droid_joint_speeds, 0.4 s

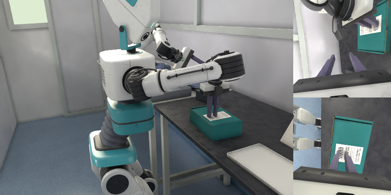R joints 106 33 -106 107 -77 74 -19, 428 -94 91, 0 10 -99, 100 -1 0, 20. L joints 120 27 -97 135 -122 87 24, 460 46 262, 82 -12 -55, -56 -10 -82, 60. Torso joints 301. Base. Camera -151 -1085 575, 24 92 -32, 96 -27 -5

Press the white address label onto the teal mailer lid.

[0.18, 0.16, 0.15, -0.05, 0.21, 0.26, -0.17, 0.65, 0.00, -0.01, 0.00, 0.00, 0.00, 0.00, 0.00, 0.53, 0.000, 0.000, 0.000, 0.000]
